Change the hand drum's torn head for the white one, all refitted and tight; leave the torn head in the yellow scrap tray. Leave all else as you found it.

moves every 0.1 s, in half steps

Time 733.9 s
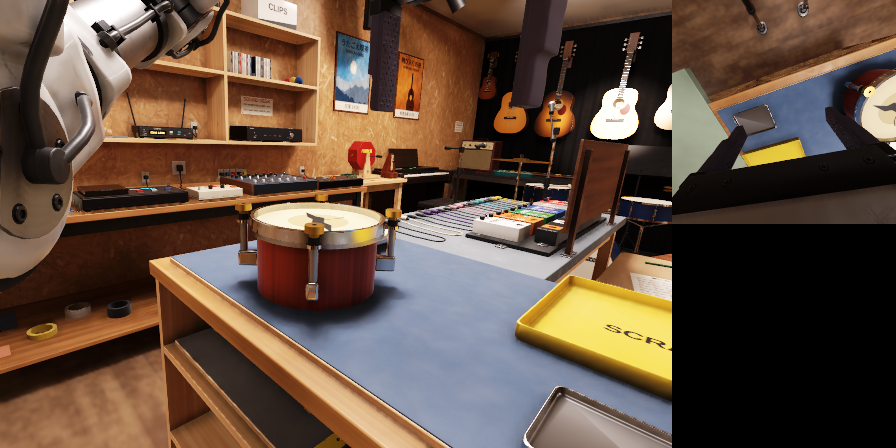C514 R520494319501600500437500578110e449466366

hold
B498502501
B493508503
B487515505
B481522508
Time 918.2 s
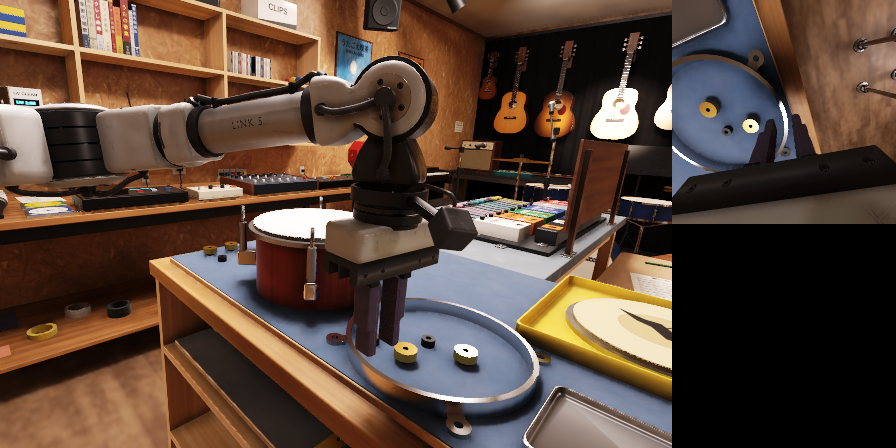C514 R514552332500600500423500437022e428507355

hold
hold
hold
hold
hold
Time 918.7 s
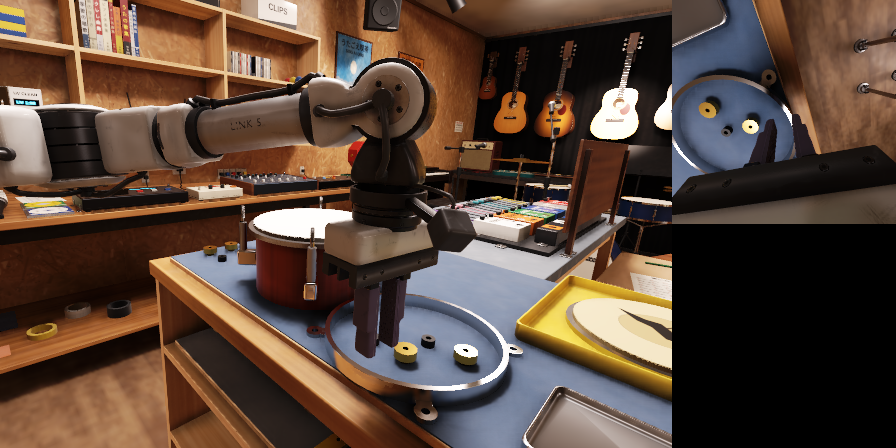C514 R514552331500600500422500437022e428507355

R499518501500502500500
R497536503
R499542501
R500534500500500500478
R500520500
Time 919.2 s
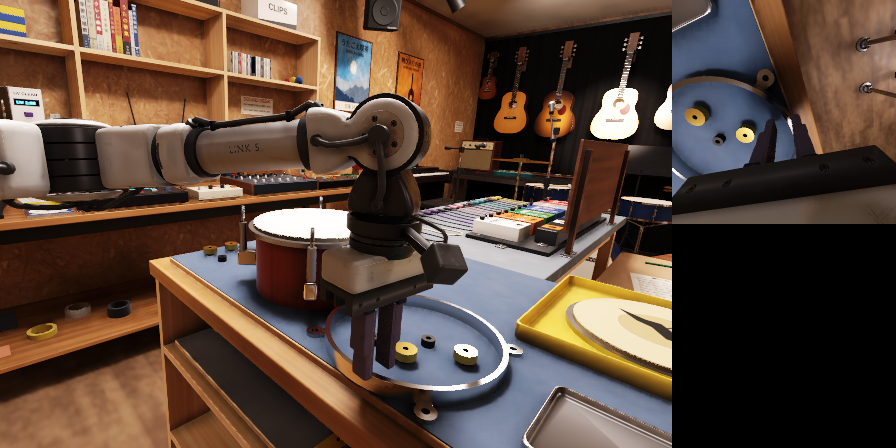C514 R513559332501600500422500438022e427511355

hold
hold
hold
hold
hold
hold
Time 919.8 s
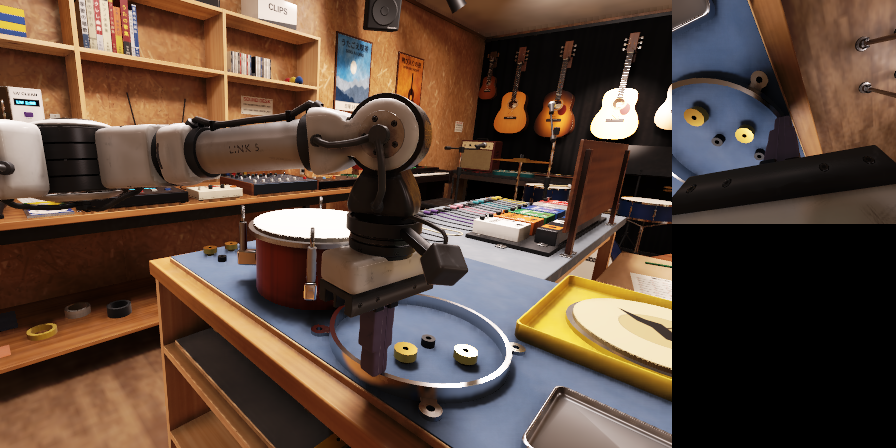C514 R513559332500600500422500438000e427511355

R501500501
R500486503500500500513
R491478510e486480506
R478474515500500500524e478480509
R473478518
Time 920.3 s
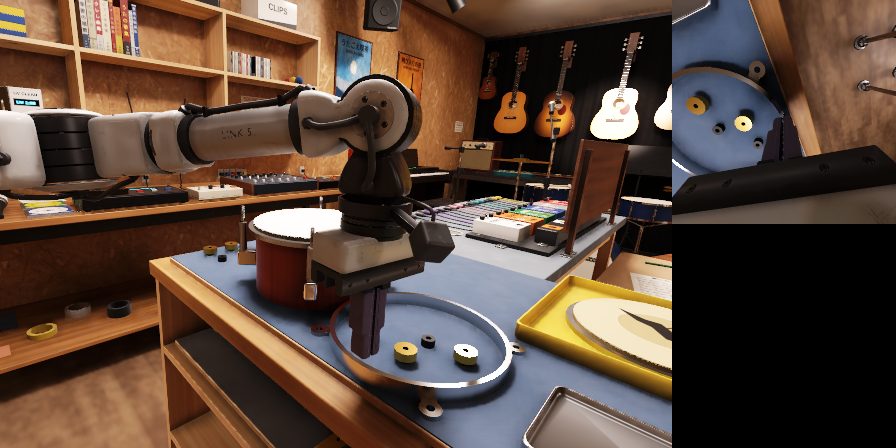C514 R510555334500600500422500438009e425508356

R477482517
R486490512
hold
hold
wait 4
R501518501e497504500
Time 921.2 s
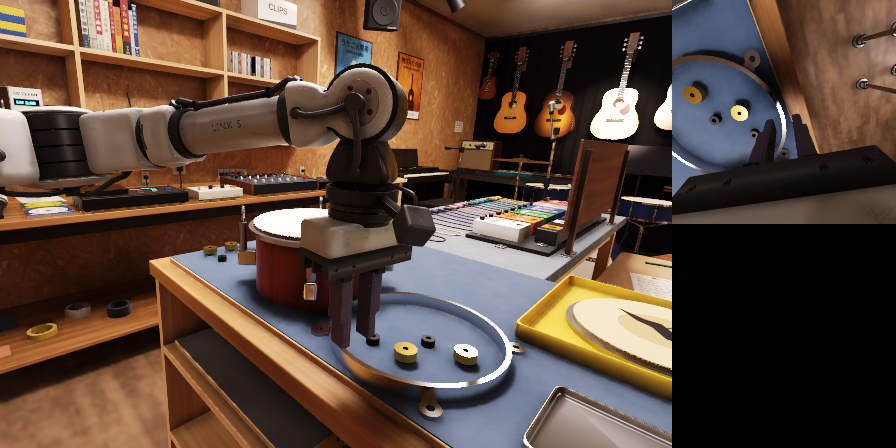C514 R508553336500600500422500438024e421508357

R504534504e497508500
R503540503
R501534501500498500476
R500518500
hold
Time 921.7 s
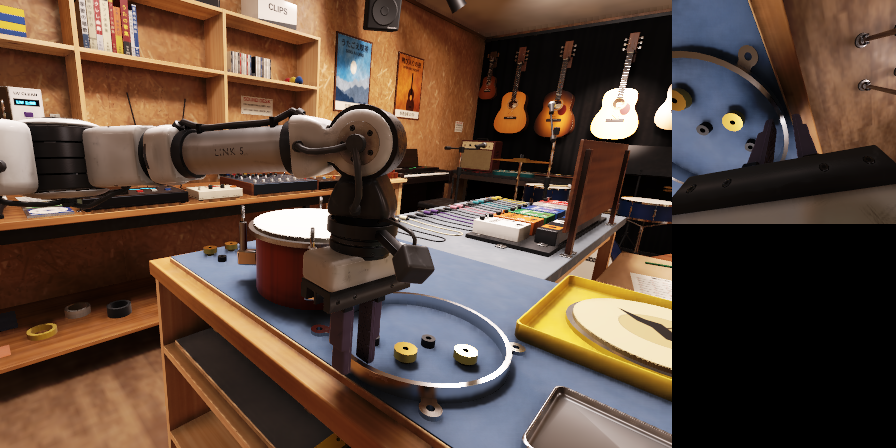C514 R509561336500600500422500437024e421511357

hold
hold
hold
hold
hold
R503482497
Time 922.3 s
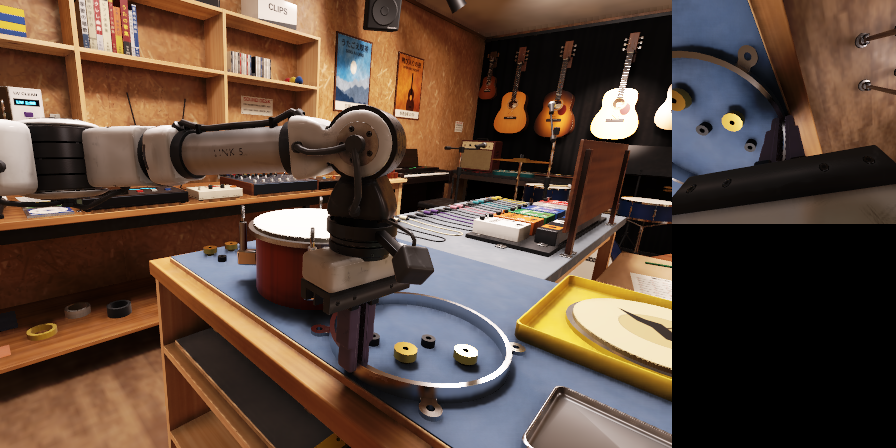C514 R508561336500600500422500437006e421511357

R508462491
R516436479
R523416472
R519398477e519426491
R509392490e509400490
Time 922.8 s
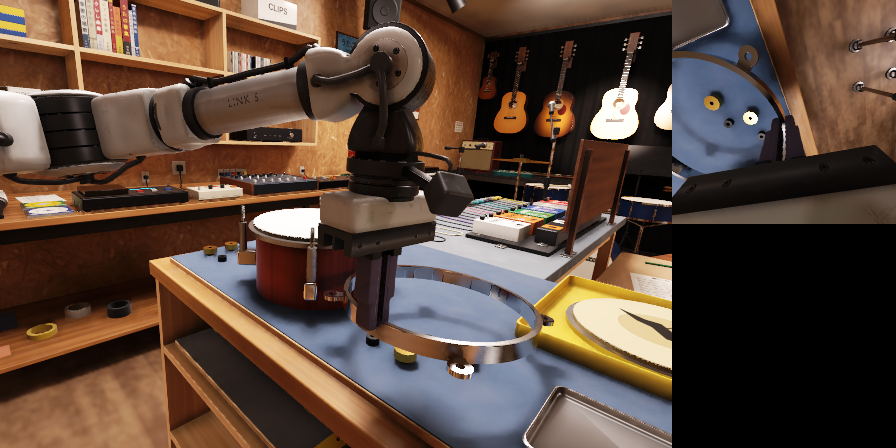C514 R512543331499600499422499437006e427501355

R499390504e494394489
R488398516e480416492
R465436544503498497500e456456506
R445474569501496499500e430476517
R436496579e417472516
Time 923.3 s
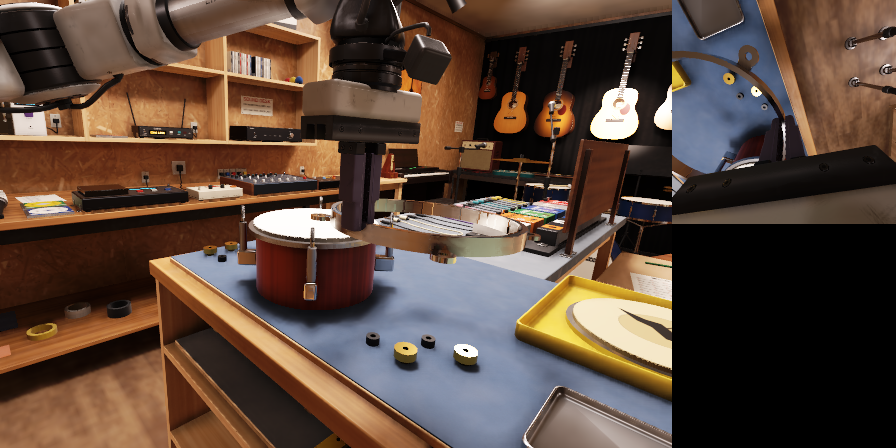C514 R506523340499600499423499436006e419483355

R436500579501496499500e421482515
R436500579503494497500e427500515
R437500581e431510513
R436500579501496499500e435506509
R436498579503496500500e441506505
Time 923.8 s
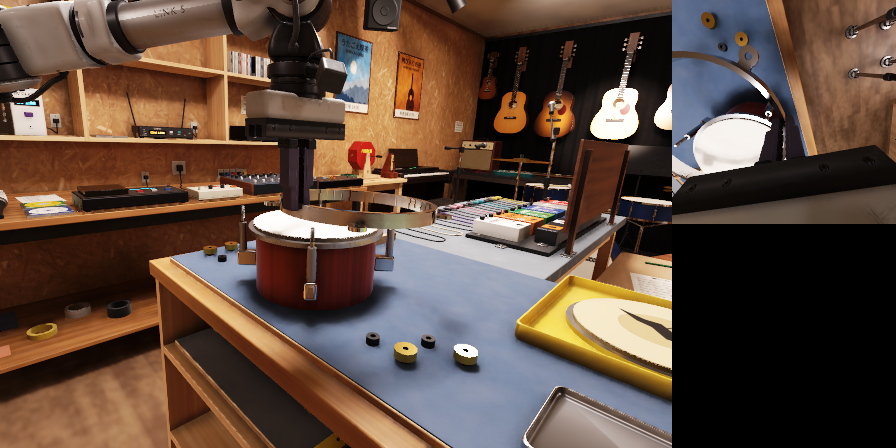C514 R488523361500600499425499433006e399482358

R436498579503496500500e443504503
R437498578501496499500e448504501
R445498569501496499500e455504499
R456498557e466504499
R476500532e482502499
